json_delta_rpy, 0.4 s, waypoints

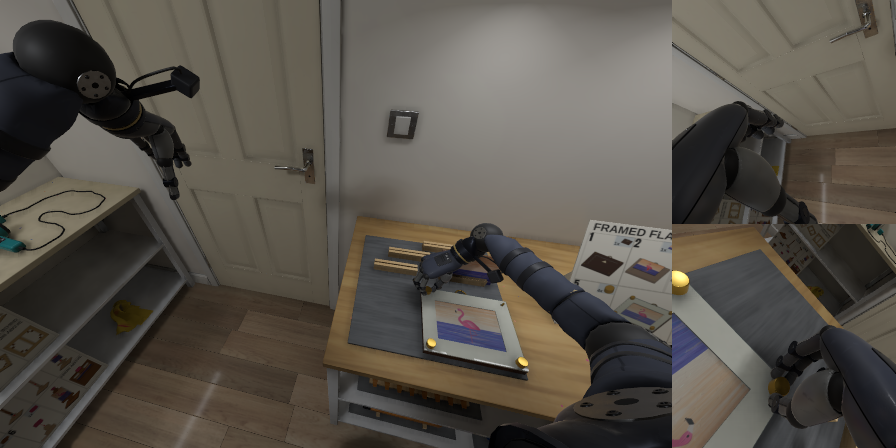R 464 -411 45, -1 0 -100, 24 97 -1, 14, tips 14 33 124, 24 62 125, 6 62 125, -10 40 62, -21 39 56. L 609 143 441, 0 0 -100, -100 0 0, 96, tips 15 12 123, 21 -106 124, 4 -106 125, -13 -107 122, -28 -104 102. Base. Camera 130 -23 686, 72 -21 -66, -28 -96 0

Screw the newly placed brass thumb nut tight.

{"right": {"position": {"x": 1.0, "y": 0.6, "z": -1.1}, "rotation": {"roll": 0.3, "pitch": -0.3, "yaw": -42.7}, "grip": 0.00, "thumb": {"thumb_x": 2.3, "thumb_y": 13.6, "thumb_z": -4.4}, "index": {"index_x": -1.3, "index_y": -6.3, "index_z": -1.8}, "middle": {"middle_x": -0.2, "middle_y": -7.6, "middle_z": -2.8}, "ring": {"ring_x": 0.1, "ring_y": 0.4, "ring_z": -4.3}, "little": {"little_x": 0.0, "little_y": 0.1, "little_z": -2.3}}, "left": {"position": {"x": 0.2, "y": -0.6, "z": -0.1}, "rotation": {"roll": 0.1, "pitch": 0.0, "yaw": 0.0}}, "base": {"forward": -0.1, "left": -0.2, "turn_left": 0.0}}
